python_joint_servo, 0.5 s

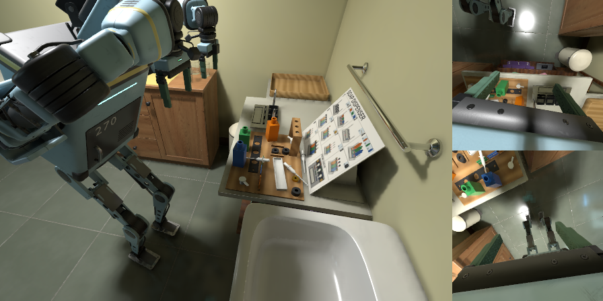R joints 144 6 -80 98 -63 98 -84, 363 45 370, 0 0 -100, 0 -100 0, 110. L joints 52 116 -5 132 122 -89 35, 302 397 319, 0 0 -100, 0 100 0, 110. Torso joints 391. Base. Camera 728 -469 657, -29 71 -64, 93 37 -1
right.servo_j([2.505, 0.108, -1.398, 1.705, -1.098, 1.713, -1.471])
right.gripper.move(0.110)
left.servo_j([0.907, 2.028, -0.081, 2.301, 2.125, -1.552, 0.610])
left.gripper.move(0.110)
torso.move(0.391)
base.move(0.000, 0.000, 0.000)

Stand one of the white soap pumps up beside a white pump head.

right.servo_j([2.503, 0.106, -1.400, 1.699, -1.100, 1.714, -1.476])
left.servo_j([0.899, 2.027, -0.078, 2.296, 2.122, -1.551, 0.608])
base.move(0.005, 0.006, -0.051)
